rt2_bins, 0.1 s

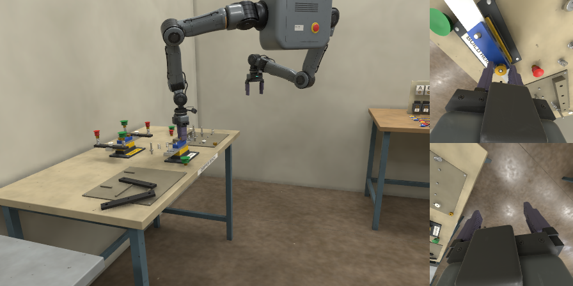R 456 -77 271, 0 0 -100, 0 -100 0, 94. L 273 500 98, 0 0 -100, 100 7 0, 35. Base. Camera -1310 1064 544, 87 -41 -28, -44 -90 -3

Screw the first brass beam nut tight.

0 128 128 128 128 128 128 0 128 128 128 128 128 143 159 128 128 128
